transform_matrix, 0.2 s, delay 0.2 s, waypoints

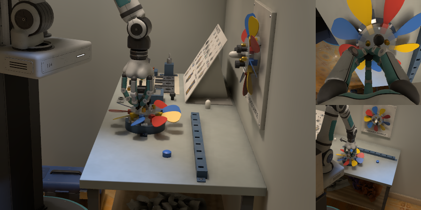R 432 81 98, 0 0 -100, 72 -69 0, 18, tips 0 -14 147, 14 -5 147, 11 14 147, -11 15 147, -16 -5 146. Camera 1183 -1358 614, -40 86 -31, 90 43 3
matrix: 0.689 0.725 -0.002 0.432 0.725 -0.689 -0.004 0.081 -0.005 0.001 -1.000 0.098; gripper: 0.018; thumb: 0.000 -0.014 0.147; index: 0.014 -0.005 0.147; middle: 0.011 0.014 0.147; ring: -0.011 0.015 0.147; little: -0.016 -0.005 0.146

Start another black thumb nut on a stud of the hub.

matrix: 0.999 -0.053 -0.006 0.434 -0.053 -0.999 -0.003 0.081 -0.006 0.003 -1.000 0.097; gripper: 0.003; thumb: 0.000 0.000 0.139; index: -0.004 0.002 0.136; middle: -0.002 -0.003 0.135; ring: 0.001 -0.001 0.135; little: 0.001 0.002 0.135
